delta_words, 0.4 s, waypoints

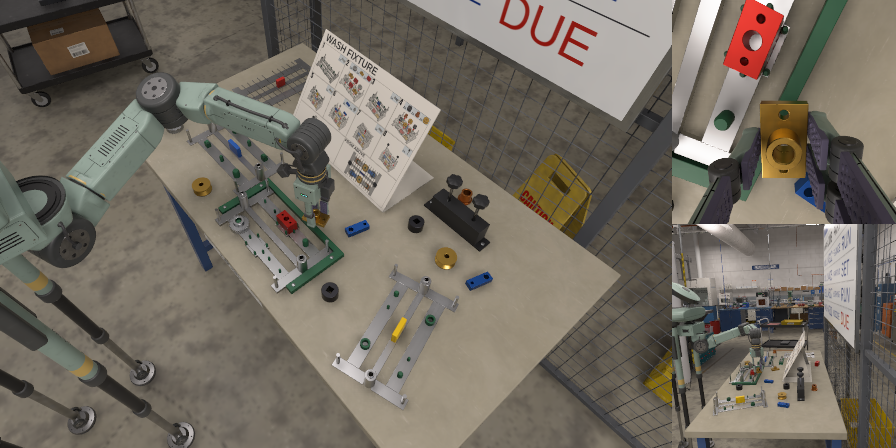R -52 888 668, 1 100 1, 42 -2 91, 34. Base. Camera 958, 0 81 58, 100 0 0

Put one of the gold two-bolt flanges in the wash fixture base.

R left 79 up 8 near 89 tipnear 1 cw 20 tipleft 1 close 10 B500500500
